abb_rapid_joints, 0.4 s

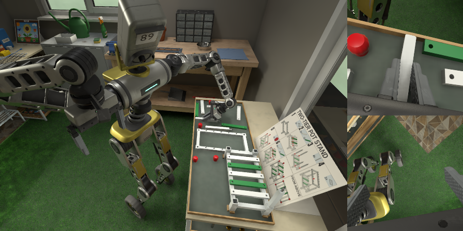R joints 20 128 15 117 -39 102 -149, 247 -319 474, 0 0 -100, 0 -100 0, 110. L joints 64 76 -109 92 114 -80 36, 199 372 27, -61 -37 -70, -52 86 0, 16. Torso joints 440. Base. Camera 612 -463 844, -48 59 -66, 78 62 -1
T_ROB_R: MoveAbsJ [20.5,128.5,15.5,117.2,-38.9,101.9,-148.9], vmax, fine, tool0;
T_ROB_R: g_MoveTo 110.0;
T_ROB_L: MoveAbsJ [63.8,75.7,-109.4,92.1,114.5,-79.5,35.7], vmax, fine, tool0;
T_ROB_L: g_MoveTo 16.3;
Set_torso [439.8];
Set_base [0.0,0.0,0.0];

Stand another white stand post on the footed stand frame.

T_ROB_L: MoveAbsJ [71.6,76.7,-104.1,105.0,107.5,-85.0,46.7], vmax, fine, tool0;
T_ROB_L: g_MoveTo 0.3;
